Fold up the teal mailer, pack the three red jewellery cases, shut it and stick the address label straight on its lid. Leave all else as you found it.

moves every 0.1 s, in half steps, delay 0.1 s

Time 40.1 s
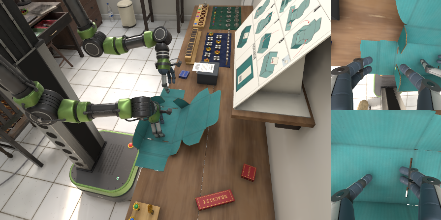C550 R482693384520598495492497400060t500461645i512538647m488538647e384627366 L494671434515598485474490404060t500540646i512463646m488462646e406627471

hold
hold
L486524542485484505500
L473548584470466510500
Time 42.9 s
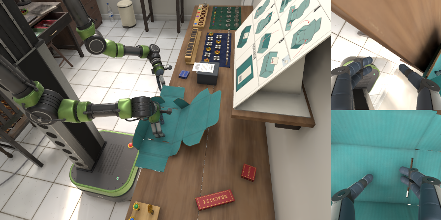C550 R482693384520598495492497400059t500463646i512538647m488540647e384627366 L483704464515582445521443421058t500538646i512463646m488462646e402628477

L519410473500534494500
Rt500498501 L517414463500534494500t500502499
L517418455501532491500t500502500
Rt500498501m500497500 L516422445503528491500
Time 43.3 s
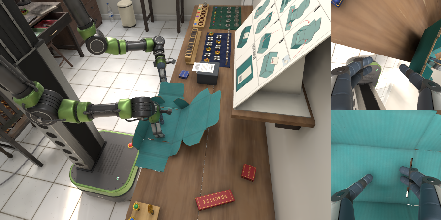C550 R482693384520598495492496400060t500462645i512538647m488539646e384627366 L485692460508582443506442419059t500539645i512463646m488462646e404627477

L514428439503524489500
L511436431505524488500
Rt500497501 L509444424505524488500
L509452417506522487500
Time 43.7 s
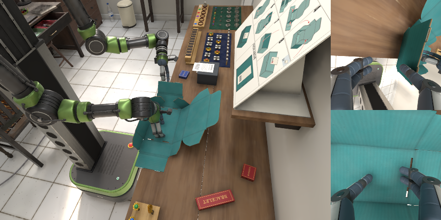C550 R482693384520598495492497400060t500462645i512538647m488539646e384627366 L487680451505583444490444418060t500540645i512463646m488462646e405627476

Rm500497500 L510458413508522487500
L507468412510518486500
Rm500496500 L504478408512516486500t500501501
L502494407517510486500
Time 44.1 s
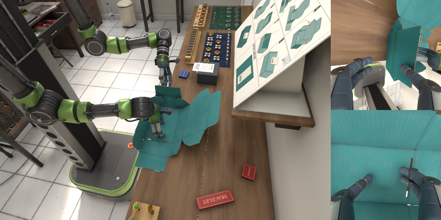C550 R482693384520598495492497400060t500461645i512538647m488539646e384627366 L489672436504585448475451417060t500540645i512463646m488462646e406627474

L500508408523504486500
Rt500497501 L498526416529498486500
L498540429534494487500
L501542449532494490500t500501500
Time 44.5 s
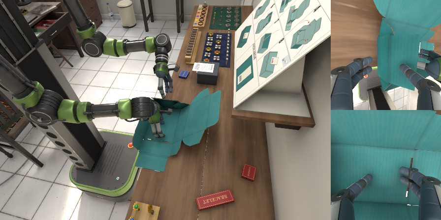C550 R482693384520598495492497400060t500461645i512538647m488539646e384627366 L489673423508590458470462413060t500539646i512463646m488462646e405627472

Rm500496501 L502538468527494493500
Rt500496502 L502518487513496496500
L501496502497500499500t500499500
Rt500497501 L499480517482504504500
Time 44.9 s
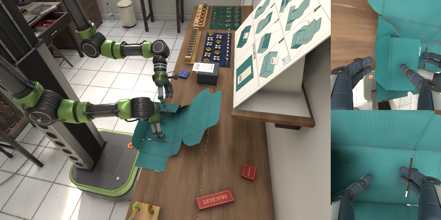C550 R482693384521598495492497400060t500461646i512538647m488538647e384627366 L489678417514595472471477407060t500540645i512463646m488462646e404627470

L498460532473506507500
L498442547471506509500
Rm500497500 L501428554473506509500
L504418553481504506500
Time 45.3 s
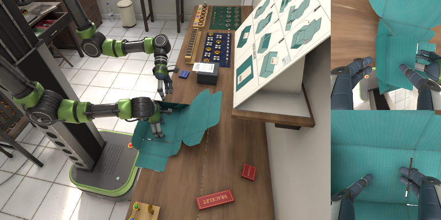C550 R482693384520598495492497400060t500461646i512538647m488538647e384627366 L489672422509591459469463412059t500539646i512463646m488462646e404627471

L508416546
L505438530
Rm500497499 L503464516
Rt500497500
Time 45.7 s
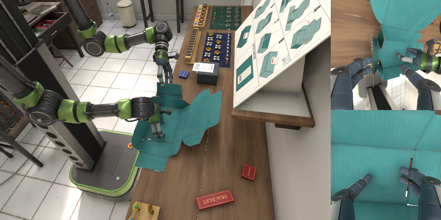C550 R482693384520598495492497400060t500461646i512538647m488538647e384627366 L490660428507588453469457415059t500539646i512463646m488462646e406627472

hold
Rt500496500
L500500500
Rm500499501
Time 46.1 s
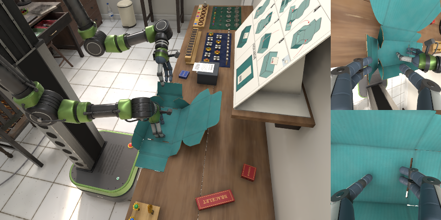C550 R482693384520598495492497400059t500461645i512538647m488536646e384627366 L490659429507588453469457415060t500539646i512463646m488462646e406627473

hold
Rt500496501m500500501
L498500501
Rm500501501
hold
Rt500496502
Rm500502501
hold
R496502501 L499498492503500497500
R496478501m500502501 L496496476511502490500
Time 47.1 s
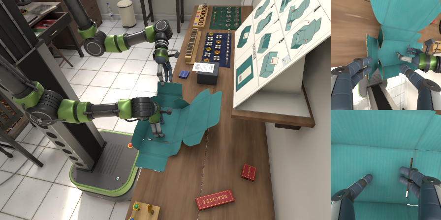C550 R482693384520598495492497400058t500462646i512538647m488537647e384627366 L490659429507588453469457415060t500539646i512463646m488462646e406627473

R490442495498502501500 L494492454524502484500
R481398485498504501500t500499500m500501500 L491488432538502475500
R458380461500508500500t500502499m500500499 L485484414547502468500
R432392432502514499500t500503499 L484484404552502464500
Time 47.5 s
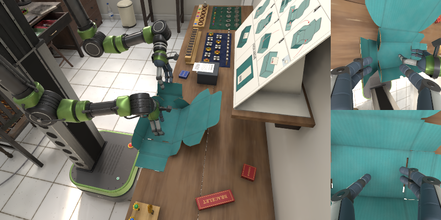C550 R481686383520598495491496400063t500458647i512538647m488539647e382627366 L490658423513592463465469411060t500539646i512463646m488462646e404628471

R412412409504518499500 L487508408545502464500
R401428395506520498500 L492546416534500470500
R394456398508518498500 L494586437522500476500
R385492409510514499500 L496616461
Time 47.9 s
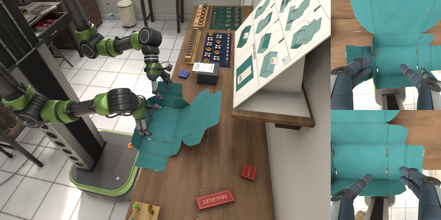C550 R469670370520598495483498402061t500460646i512538647m488538647e370628365 L489659409531594488462501408060t500539646i512463646m488462646e403627469

R377536426514508498500 L496632482
R377570443516504497500 L498638494
R397574462516500497500 L498624501
R435552481 L499598503
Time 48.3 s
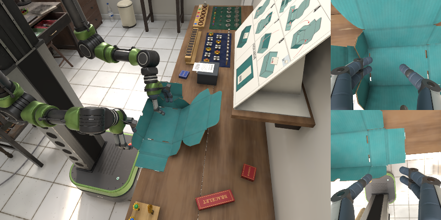C550 R450672357522598501477506403061t500460646i512538647m488538647e354627371 L488679404536593493462508408060t500539646i512463646m488462646e401628469

L499568503
L499546503
L498528501
hold
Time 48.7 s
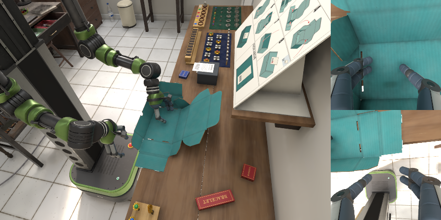C550 R443679355523597506478511403061t500460646i512538647m488538647e350626375 L489692404536593492462507408059t500539646i512463646m488462646e402628468

hold
hold
Lt500503501
Lm500500501
R500504500
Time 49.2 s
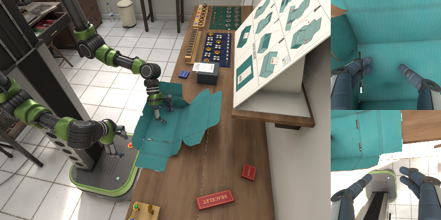C550 R442679355522597505478510403061t500460646i512538647m488538647e350626375 L489693403536593490462505408058t500537645i512463646m488462646e402628468

R500522500 Lt500504501
R502544499 Lm500500501
R502558499 Lt500504501
R506562498 Lt500505501
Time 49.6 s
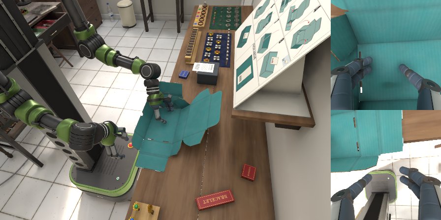C550 R442683355522597505478510403061t500460646i512538647m488538647e350626375 L489693403537593491462506408058t500538645i512463646m488462647e402628468

R527540493
R552514492
R572494496504498499500 L497516503t500505501
R580486506508498498500
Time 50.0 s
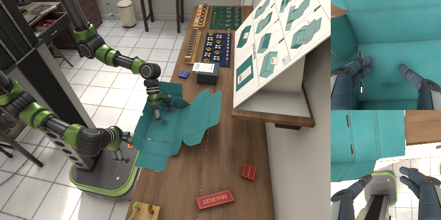C550 R447689354522597505478510403060t500461646i512538647m488538647e353627373 L489693403537593491462506408058t500538645i512463646m488462647e402628468

R578486521510498497500 Lt500506501
R573488537508498498500
R563492553t500499499
R552496565500500500500 Lt500507501m500499500
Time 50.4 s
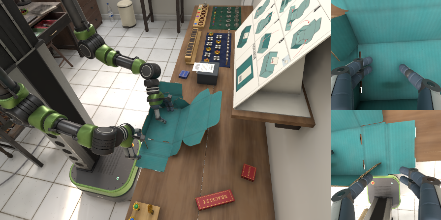C550 R460687357524597510479515403059t500462646i512538647m488538647e363628368 L489693403537593491462506408058t500538645i512463646m488462647e402628468

R535504575494502502500
R515514579490502501500t500496500
R495522571488502502500
R482524556490502501500t500498501 Lt500508501
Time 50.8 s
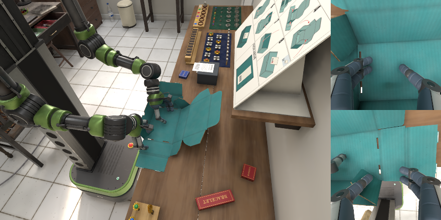C550 R465688369523597507478512403060t500461645i512538647m488538647e365628366 L489693404536593491462506408058t500538645i512463646m488463646e402628468

R477520541t500498501
R481514525496502501500
R499500503
R521482481502500499500 Lm500498501
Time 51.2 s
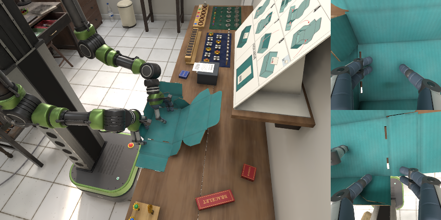C550 R462691375522598502477508403061t500460646i512538647m488538647e361628366 L489693404536593491462506408058t500538645i512463646m488463646e402628468

R545462452504498501500
R561442428505498503500
R564430410502500508500t500501500 Lt500508502m500497501
R561426401500500513500 Lt500508501
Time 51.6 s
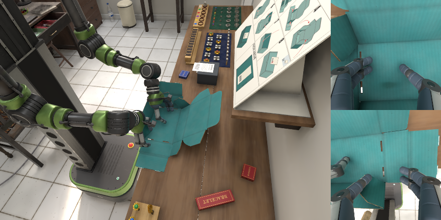C550 R469685368521598505478509403061t500460646i512538647m488538647e367628366 L489693404537593491462506408058t500538645i512463646m488463647e402628468

R563444396499500515500 Lt500509501
R571466393501500516500
R580492395504500518500 Lm500497500
R587512398508500518500
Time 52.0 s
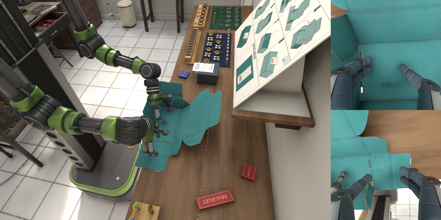C550 R478677353515599505477508403061t500460646i512538647m488538647e384626360 L489693404536593491462506408058t500538646i512463646m488463647e402628468

R593532409511500515500 Lm500496500
R595548423514500510500
R585560452516500503500
R574568482518500496500 L497516503504500499500t500510501
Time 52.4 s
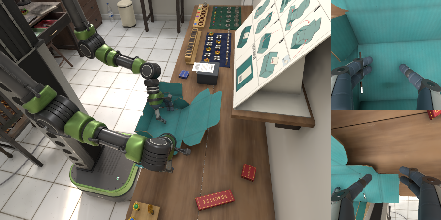C550 R495682337505599512476513404061t500460646i512538647m488538647e407618349 L489693404536593490462505408059t500538646i512463646m488461647e402628468

R557564501518500492500
R536546507
Lm500498500
L496516501m500499500
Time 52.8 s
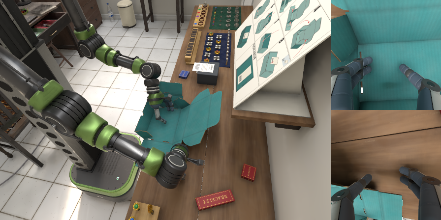C550 R504691336508597521477522405061t500460646i512538647m488538647e423606340 L489693404537592490462505408060t500539646i512463646m488461646e401628469

Lt500510500
hold
R498500501 Lm500499501
R491500505 Lm500499501
R479498513501500497500
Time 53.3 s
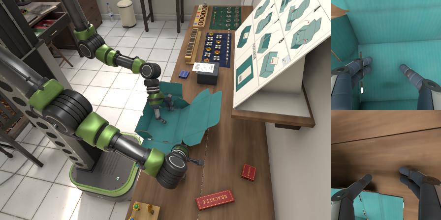C550 R504692336509597521477522405061t500460646i512538647m488538647e424605340 L489693404537592490462505408060t500539645i512463646m488461646e401628469

R461498523502500493500
R443494533506500486500 Lm500500501
R433490538506500479500 Lt500509501
R429484546505498475500
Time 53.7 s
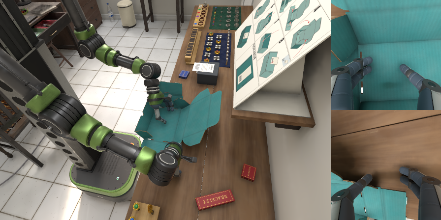C550 R498691340513597522478525406060t500461646i512538647m488538647e415612344 L489693404537592491462506408060t500539645i512463646m488461647e401628469

R430484558497498478500t500499500
R441488571489500485500
R464486577480502492500t500497500
R481488584479504499500 Lm500501500
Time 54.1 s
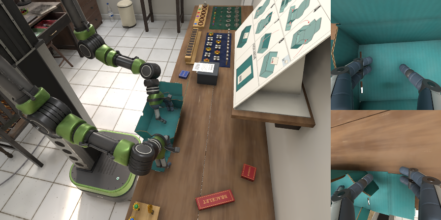C550 R488688349524595521481526405059t500462646i512538647m488538647e396623353 L489693404537592491462506408060t500539645i512463646m488461647e401628468

R500496584478504503500t500497500
R516506581478504505500
R530514566482504504500
R537522549486502502500 Lt500509501
